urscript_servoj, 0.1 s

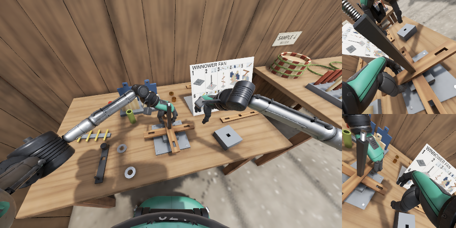R joints 56 57 -59 126 44 -71 51, 468 -128 170, -1 6 -100, 97 23 1, 52, tips 15 13 124, 23 80 126, 7 80 126, -10 41 65, -22 39 59. L joints 54 29 -55 86 76 -67 -35, 501 26 83, -7 -1 -100, -24 97 1, 35, tips 16 -21 124, 23 -70 126, 7 -70 125, -10 -43 56, -22 -42 51. Torso joints 251. Base. Head 1 42. Camera 133 1 561, 66 1 -75, 2 -100 0
servoj([0.9791, 0.9908, -1.0242, 2.1932, 0.7733, -1.2474, 0.8961]) # right
rq_move(116) # right
set_thumb([0.015, 0.013, 0.124]) # right
set_index([0.023, 0.080, 0.126]) # right
set_middle([0.007, 0.080, 0.126]) # right
set_ring([-0.010, 0.041, 0.065]) # right
set_little([-0.022, 0.039, 0.059]) # right
servoj([0.9364, 0.5076, -0.9635, 1.5079, 1.3271, -1.1746, -0.6108]) # left
rq_move(163) # left
set_thumb([0.016, -0.021, 0.124]) # left
set_index([0.023, -0.070, 0.126]) # left
set_middle([0.007, -0.070, 0.125]) # left
set_ring([-0.010, -0.043, 0.056]) # left
set_little([-0.022, -0.042, 0.051]) # left
set_torso([0.251])
set_base([0.000, 0.000, 0.0000])
set_head([0.0152, 0.7365])

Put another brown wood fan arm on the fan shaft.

set_middle([0.006, 0.080, 0.126]) # right
set_little([-0.021, 0.039, 0.059]) # right
servoj([0.9482, 0.5144, -0.9560, 1.5258, 1.3327, -1.1926, -0.5959]) # left
rq_move(153) # left
set_thumb([0.016, -0.019, 0.124]) # left
set_index([0.023, -0.073, 0.126]) # left
set_middle([0.007, -0.073, 0.125]) # left
set_ring([-0.011, -0.043, 0.056]) # left
set_little([-0.021, -0.041, 0.051]) # left
set_base([0.000, 0.000, 0.0002])
